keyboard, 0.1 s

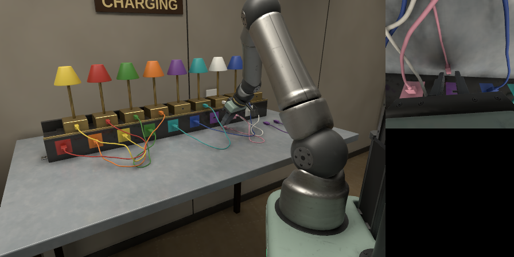R 138 343 1095, -40 83 39, -70 0 -71, 24. Base. Camera 377, -1 32 95, 100 3 0

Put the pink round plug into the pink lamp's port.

> d1 f5
